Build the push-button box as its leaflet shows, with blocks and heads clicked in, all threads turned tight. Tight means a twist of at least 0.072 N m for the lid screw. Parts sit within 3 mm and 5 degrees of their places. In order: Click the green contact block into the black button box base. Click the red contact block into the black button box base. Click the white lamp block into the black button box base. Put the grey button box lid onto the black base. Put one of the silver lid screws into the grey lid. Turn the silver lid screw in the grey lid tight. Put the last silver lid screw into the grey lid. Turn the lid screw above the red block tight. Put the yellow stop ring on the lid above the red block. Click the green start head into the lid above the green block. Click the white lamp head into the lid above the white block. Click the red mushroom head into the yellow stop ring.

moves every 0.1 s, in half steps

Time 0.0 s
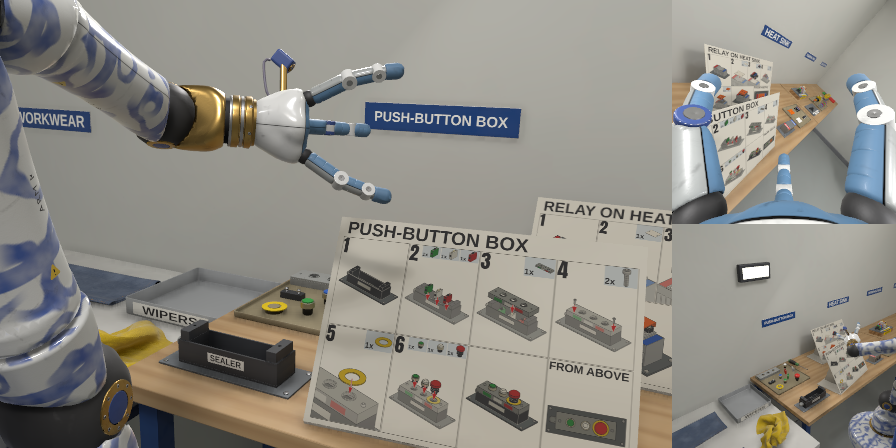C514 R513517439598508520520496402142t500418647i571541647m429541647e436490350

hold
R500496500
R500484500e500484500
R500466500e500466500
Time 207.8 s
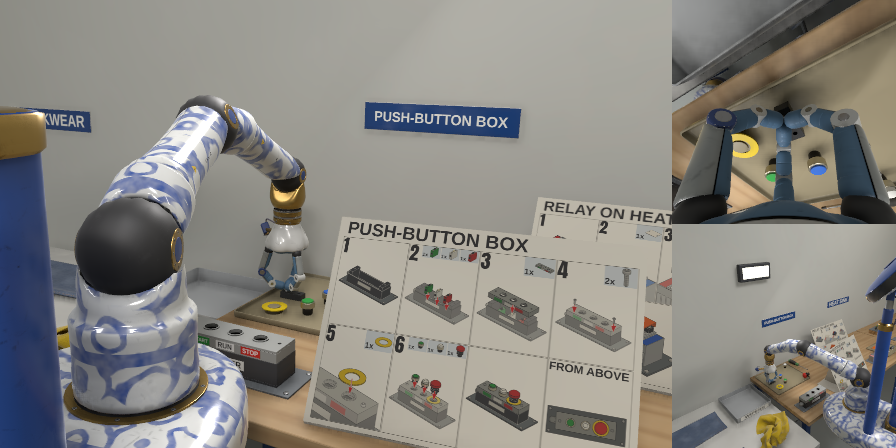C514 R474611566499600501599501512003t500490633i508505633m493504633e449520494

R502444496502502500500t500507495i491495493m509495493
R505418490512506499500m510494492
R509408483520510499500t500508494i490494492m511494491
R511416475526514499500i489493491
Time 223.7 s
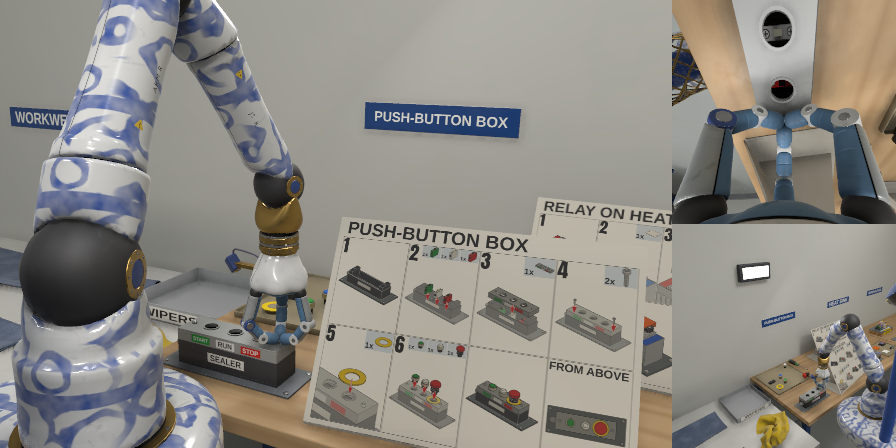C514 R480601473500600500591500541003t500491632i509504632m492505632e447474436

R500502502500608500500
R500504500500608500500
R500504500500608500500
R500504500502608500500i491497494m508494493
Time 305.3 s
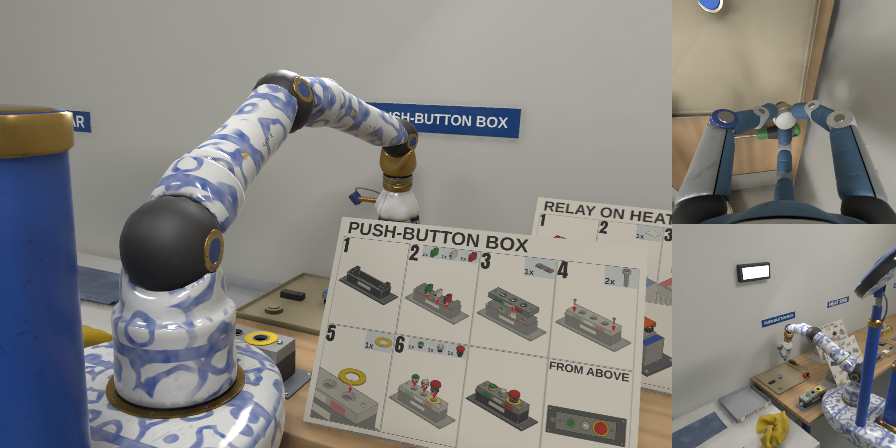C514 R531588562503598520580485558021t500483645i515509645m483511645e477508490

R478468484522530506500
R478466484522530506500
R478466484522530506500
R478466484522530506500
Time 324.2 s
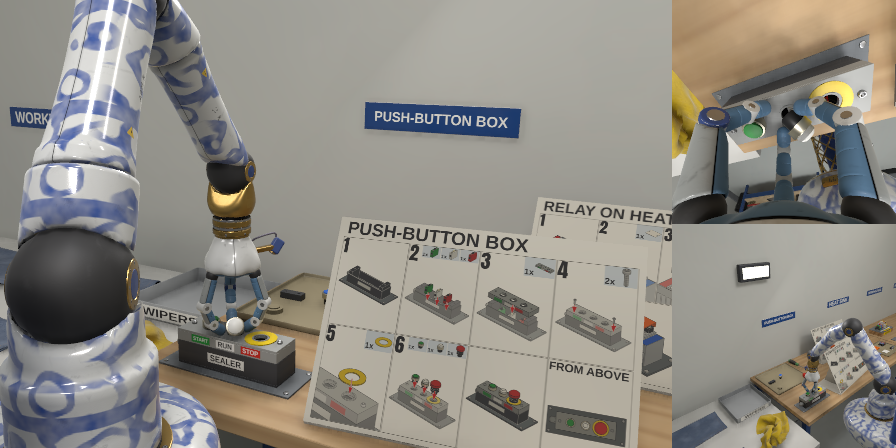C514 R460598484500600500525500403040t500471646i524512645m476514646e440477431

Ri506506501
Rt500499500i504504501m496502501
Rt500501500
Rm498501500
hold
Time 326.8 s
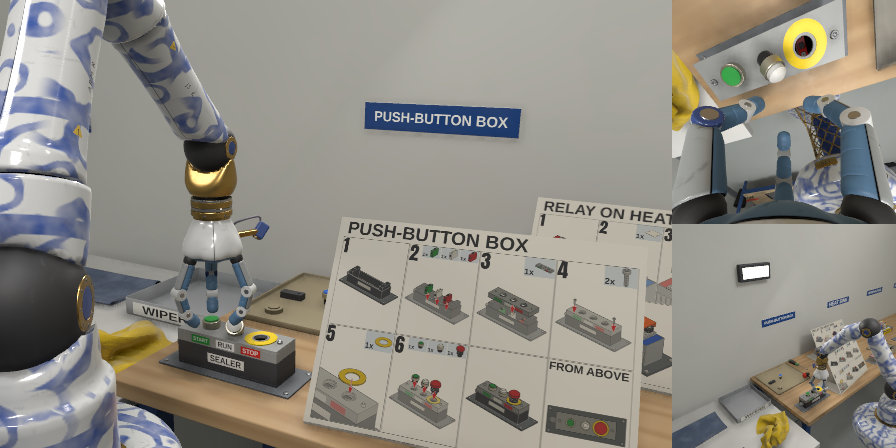C514 R454588467500600499525499403051t500467646i529517647m471516647e435473411

B468503500
B484502500
hold
hold
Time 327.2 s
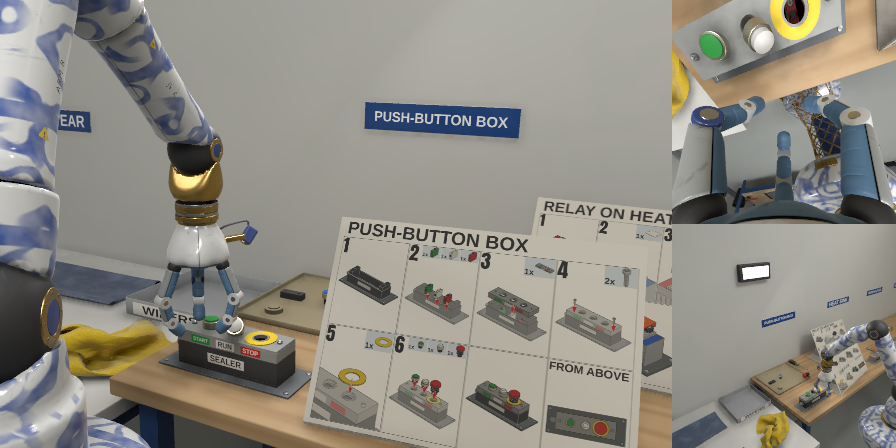C514 R452588461500600499525499403051t500467646i529517647m471516647e431473403

hold
hold
hold
hold
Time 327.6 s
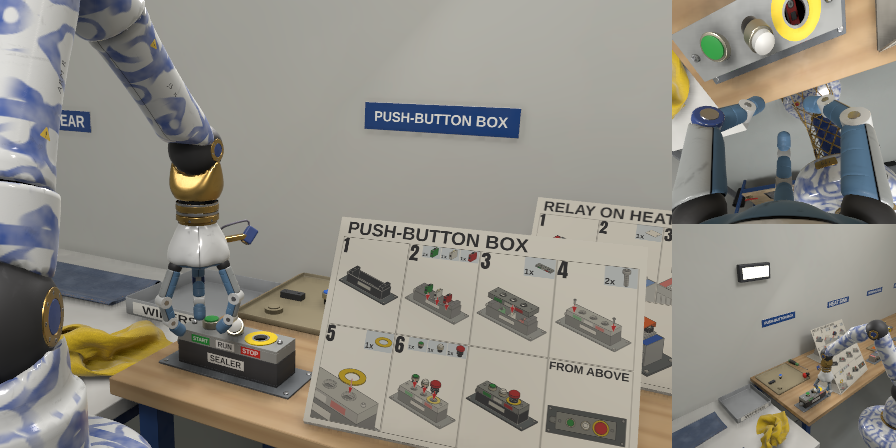C514 R452588461500600499525499403051t500467646i529517647m471516647e431473403

R504500504508502501500t500504500i495497500m504498500
R509500509516502503500
R513502515524502502500t500504500i495497500m504498500
R517504519530504504500t500504500i497498500m504498500
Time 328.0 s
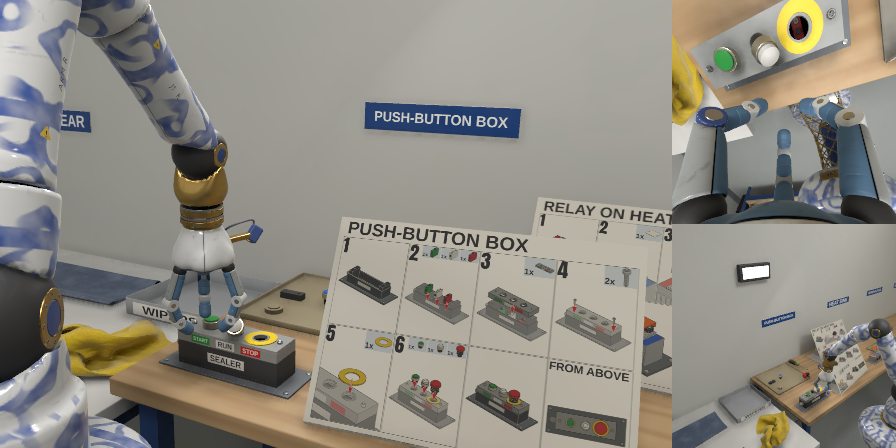C514 R454588464498599512523512404041t500471646i524514647m475514646e433471401

R518504521534504503500t500510497i487492494m513493495
R519502519534504503500t500501500i499499500m501499500
R517502519532504504500t500508497i489494495m511494495
R518502521534504505500t500497501i505503502m496502502
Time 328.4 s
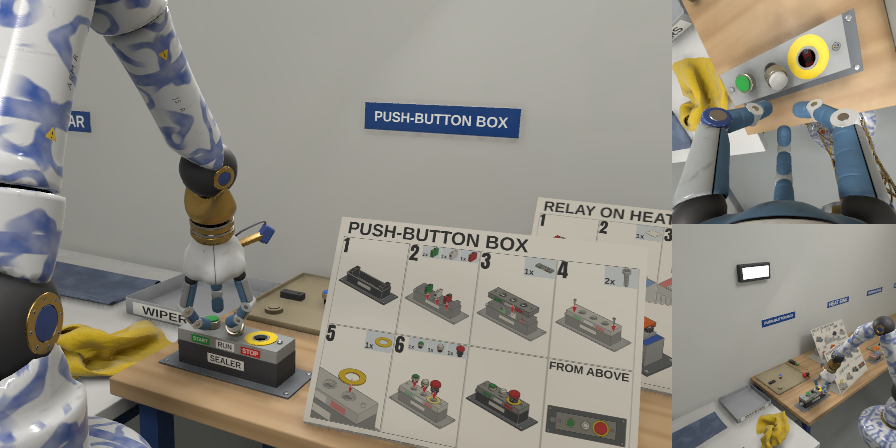C514 R457589469496593535520535409024t500478644i516509644m484510644e439470397

R518502521532504504500t500498502m496502502
R517502519530504504500i507504503
R511504511522502504500t500498501e559506486
R511502507518502505500e514504501
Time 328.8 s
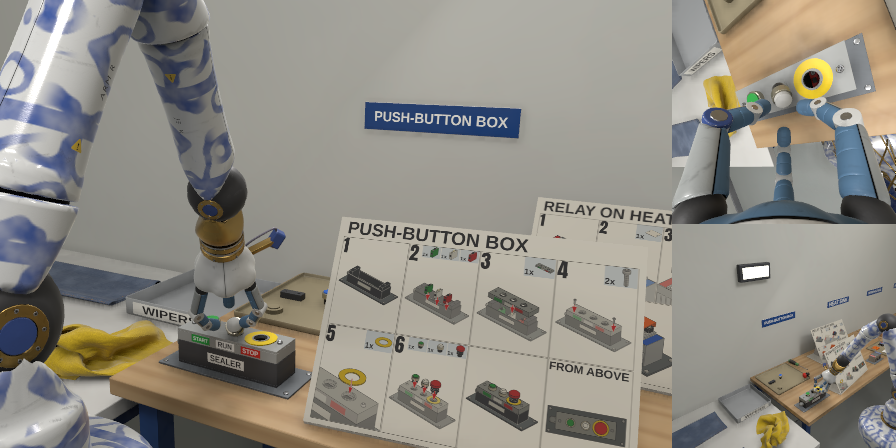C514 R461590472495585552516552416035t500474647i522512646m478513646e452470393

R507498510516502501500e489502509
R507496510e492500507
Re498500502
hold
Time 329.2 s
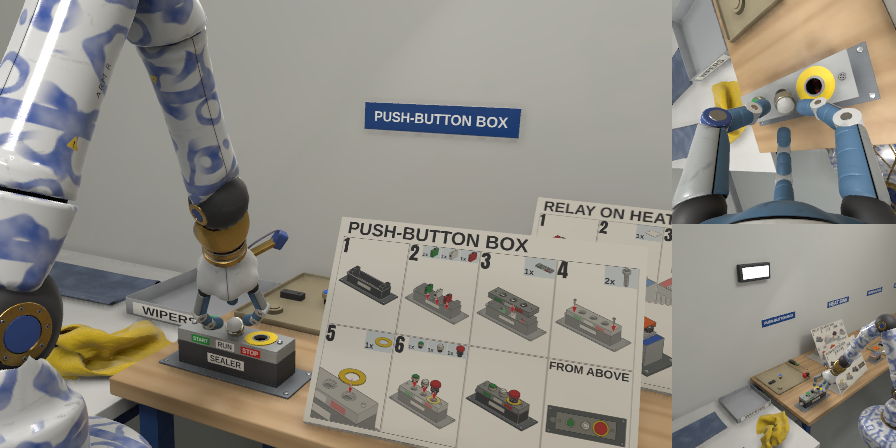C514 R462590474496582557516556419036t500474647i522513647m478513646e451471395

hold
R500504504
R501516510502500502500
R499522514
R499524514504500500500
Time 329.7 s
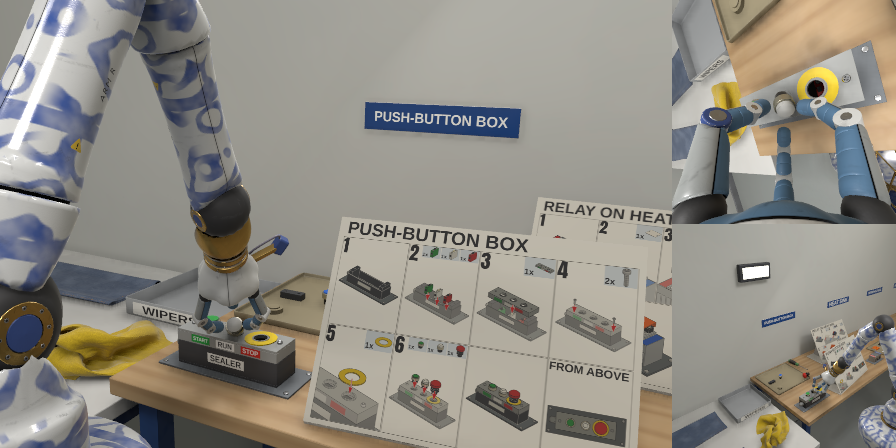C514 R461592475495582557515557419036t500474647i522513647m478513646e451472398

R501516510
hold
hold
hold
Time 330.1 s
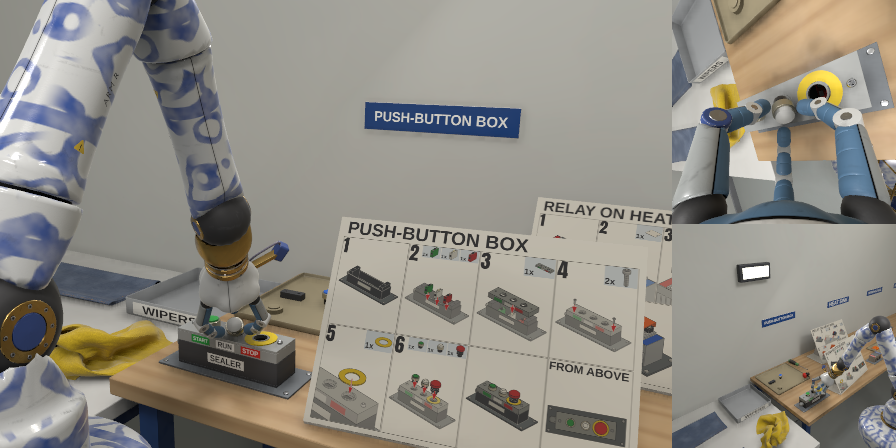C514 R462594477495581558515558420036t500474647i522513647m478513647e451474401

hold
R498502502
R498506506
R499508508
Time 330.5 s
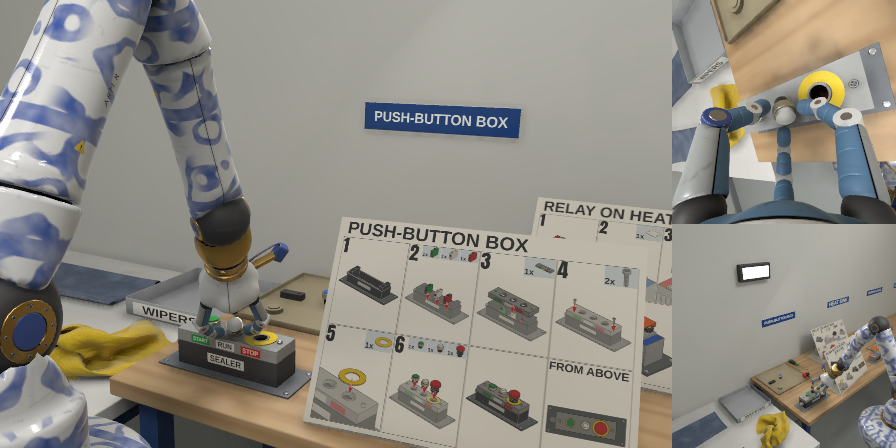C514 R461595478495581558515558420036t500474647i522513647m478513647e451474402

R499508508
R500506506
hold
hold
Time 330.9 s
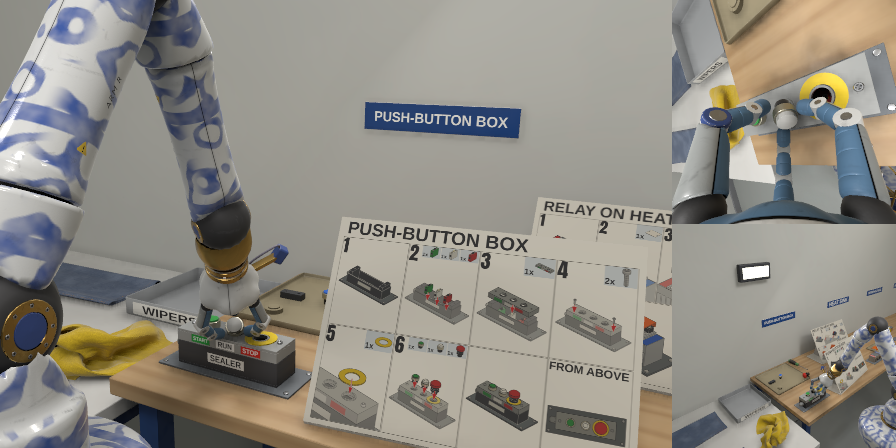C514 R461596479495581558515558420035t500474647i522512646m478512646e451475404

Rt500501500m500501500
R500500500t500505500i496498500m504498500
hold
Rt500505500i496498500m504498500
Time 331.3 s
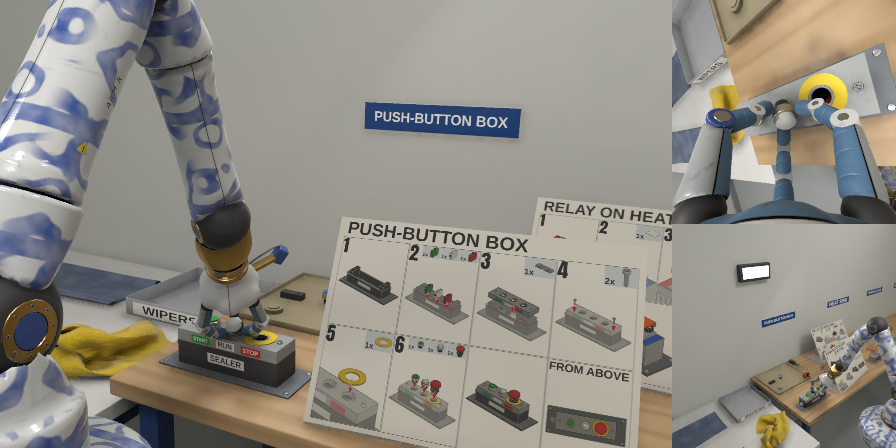C514 R461596479495581558515558420029t500478647i520511647m480511646e451475404

Rt500505500i496498500m504498500
Rt500501500i499500500m501500500
Rt500504498i494497497m506497497
Rt500508496i489494494m511494494
Rt500511495i485492493m514492493
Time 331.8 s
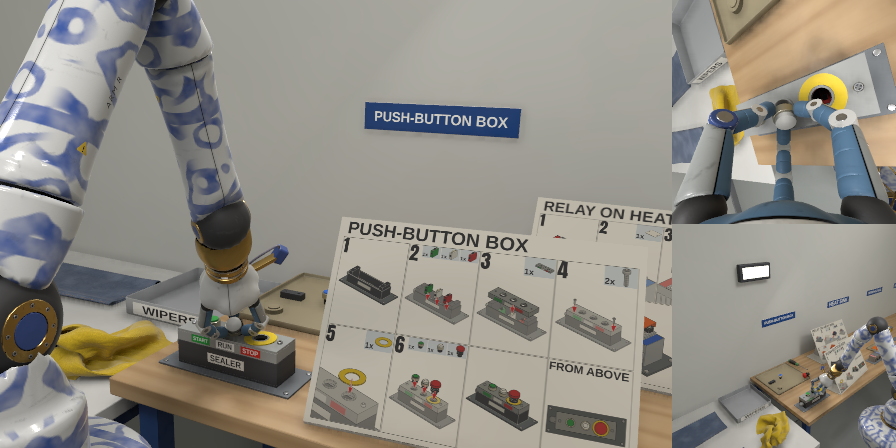C514 R461596479495581558515558420025t500480646i518510646m482510646e451475404

Ri486492493
hold
Rm513494494
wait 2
R496500498494500500500
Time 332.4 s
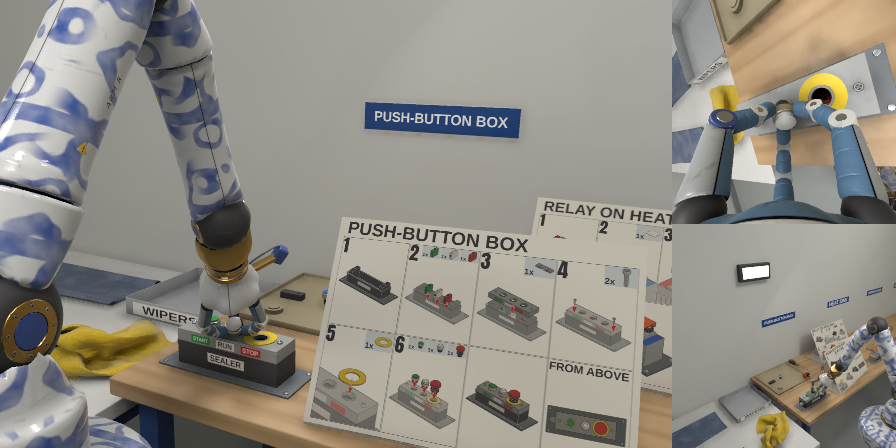C514 R461596479495581558515558420024t500480646i518510646m482510646e451475404

R498498500486500501500
R504502504484502497500e568510477
R504498504482502495500e606522466
R502492504476502498500
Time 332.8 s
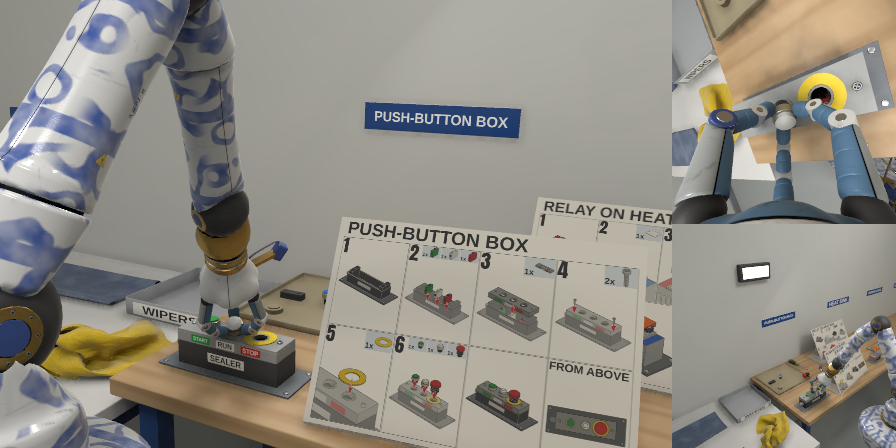C514 R461596479498587549516549414024t500480646i518509646m483509646e463477399

R505490508470500500500
R501492512466500499500
R499496512464500499500
R499500512462500499500
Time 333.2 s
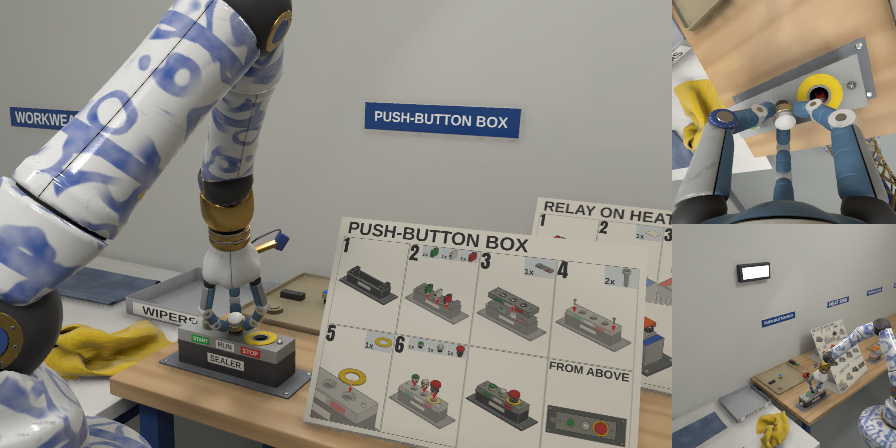C514 R461595480499596527516527405024t500480646i518510646m482509646e478486400

R501502510462500499500
R499506510462500497500
R499508512462500497500
R501508512462500497500
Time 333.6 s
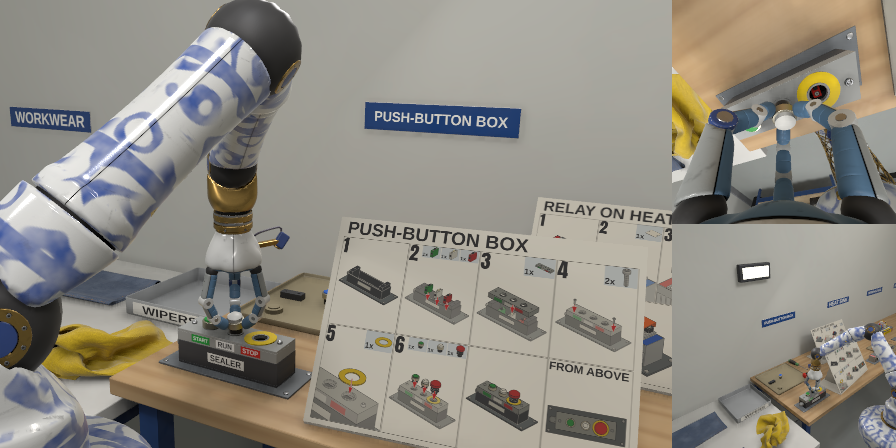C514 R461595482500600500517500401024t500480646i517510646m482509646e479495412

R501508512464502497500
R500502498508500499500
R501500492520500501500
hold
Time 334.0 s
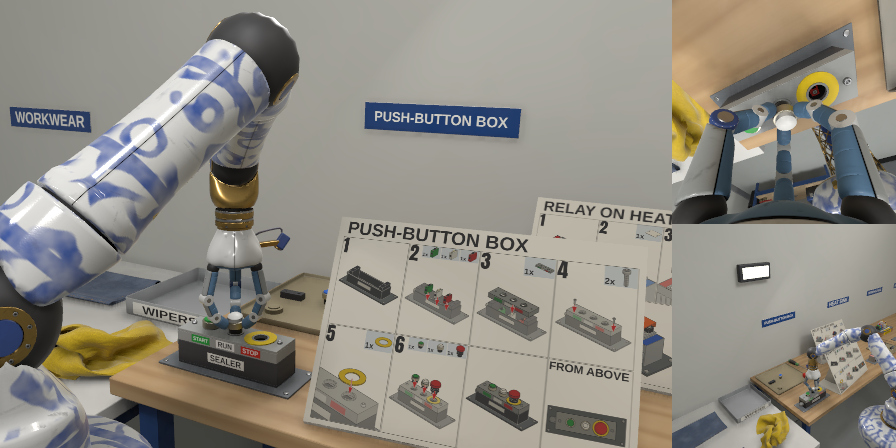C514 R461595481500600496516496401024t500481646i518510646m482510646e479496414

R500504504500500500500
hold
hold
R502504502496500498500
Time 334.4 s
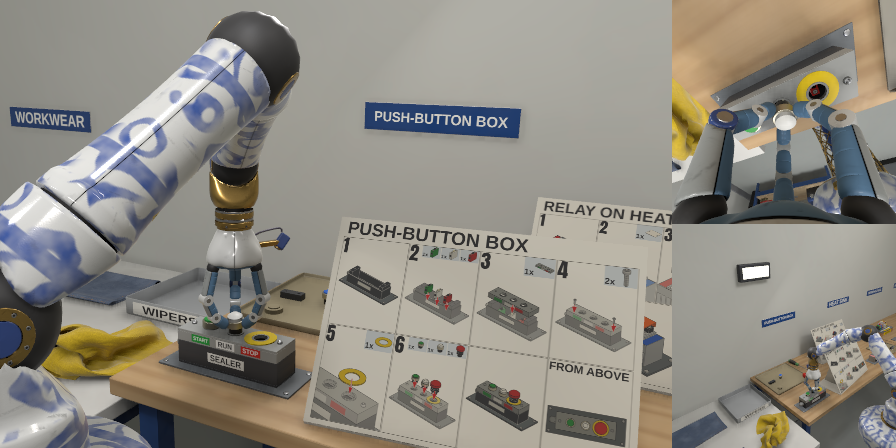C514 R461595482500600496516496401024t500481646i518510646m482510646e479496414

R500504504482500495500
R498506506475500492500
R498510506481500493500
R500500500502500500500
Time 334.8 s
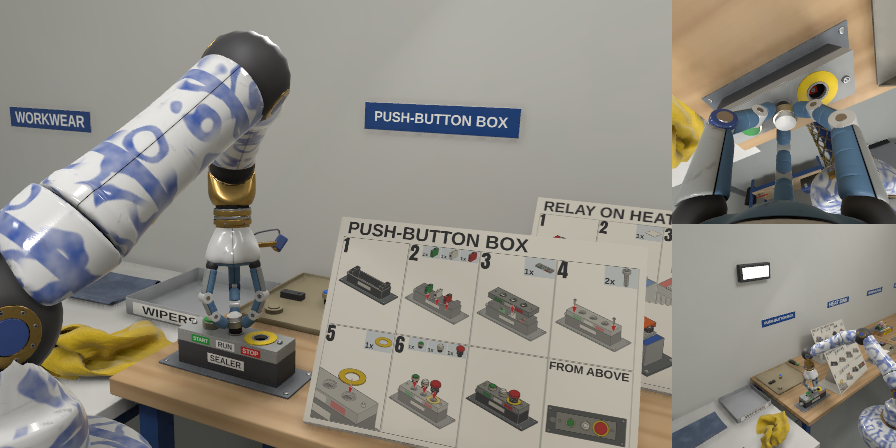C514 R460595483504599484516483403024t500481646i517510646m482510646e476501420

R502498496
R502498498504500502500
hold
hold
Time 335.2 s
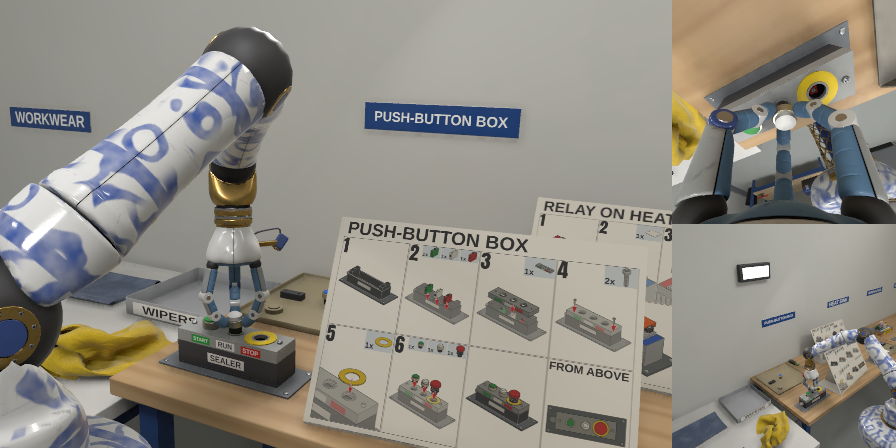C514 R461595482503599487516486402024t500481646i517510646m482510646e477500418

hold
hold
R500504500
R498506500
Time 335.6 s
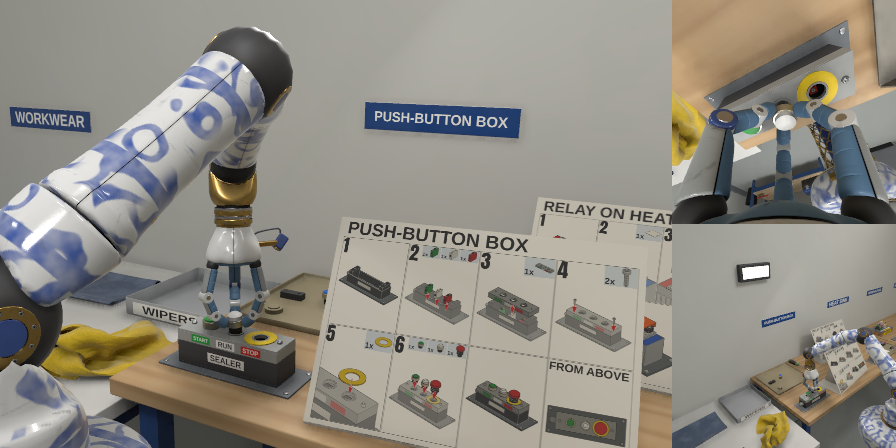C514 R461595482503599487516486402024t500481646i517510646m482510646e477500419

R498508500
R498510500
R500512500
R500498500
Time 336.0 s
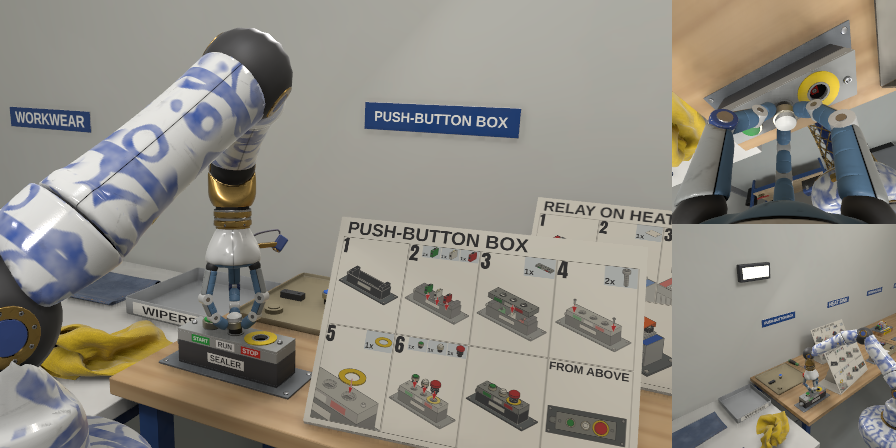C514 R460596482503599487516487402024t500481646i518510646m482510646e476500419

hold
hold
Ri488492494m513495495
hold
